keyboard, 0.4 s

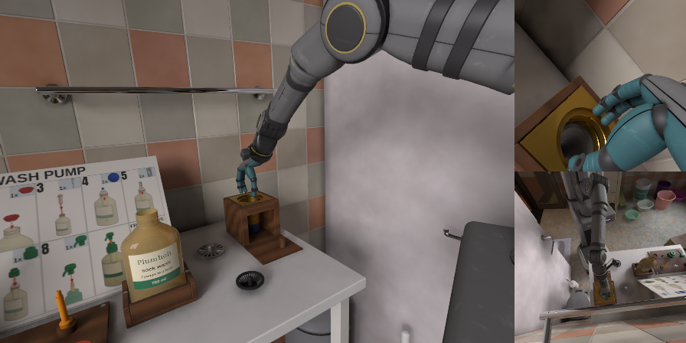R -41 199 687, -2 100 0, -58 -1 82, 47, tips 12 9 105, 18 69 106, 3 68 105. Base. Camera 338, -1 20 98, 100 7 0

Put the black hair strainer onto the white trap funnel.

> a12 f6 s84 i1 q6 x27 thumb 0 10 0 index 0 -10 0 middle 0 -8 0
